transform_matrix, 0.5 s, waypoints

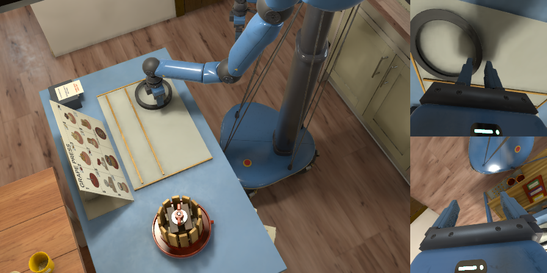R 176 -215 909, 0 0 -100, 0 100 0, 94. L 515 151 846, -1 0 -100, -48 88 1, 29. Base. Camera 207 1213 2355, 5 -51 -86, -100 -7 -2
right matrix: -1.000 0.001 0.000 0.176 0.001 1.000 0.000 -0.215 0.000 0.000 -1.000 0.909; gripper: 0.094
left matrix: -0.877 -0.480 -0.009 0.515 -0.481 0.877 0.005 0.151 0.006 0.009 -1.000 0.846; gripper: 0.029
base: 0.000 0.000 0.000

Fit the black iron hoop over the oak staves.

left matrix: -0.876 -0.482 -0.006 0.515 -0.482 0.876 0.001 0.151 0.005 0.003 -1.000 0.824
